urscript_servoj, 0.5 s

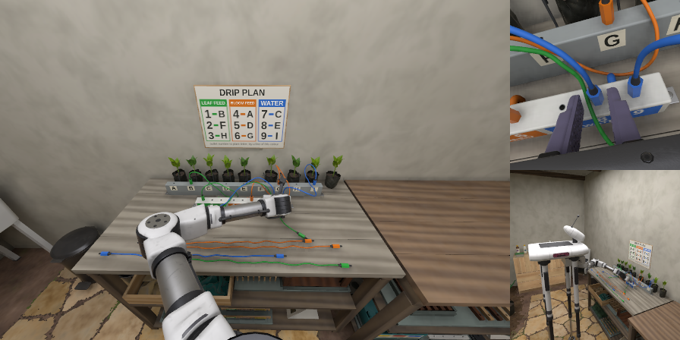R joints -46 85 101 114 -29 -69 -82, 844 -89 868, 78 0 -63, -2 -100 -1, 27. Torso joints 625. Base. Head 0 34. Camera 259 0 1434, 82 0 -57, 0 -100 0
servoj([-0.8019, 1.4774, 1.7657, 1.9935, -0.5135, -1.2033, -1.4290])
rq_move(193)
set_torso([0.625])
set_base([0.000, 0.000, 0.0000])
set_head([0.0015, 0.6006])

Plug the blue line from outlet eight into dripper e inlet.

servoj([-0.9531, 1.6727, 1.5797, 2.2349, -0.8954, -1.3219, -1.2484])
rq_move(197)
set_base([0.000, 0.000, -0.0002])
set_head([0.0034, 0.6021])
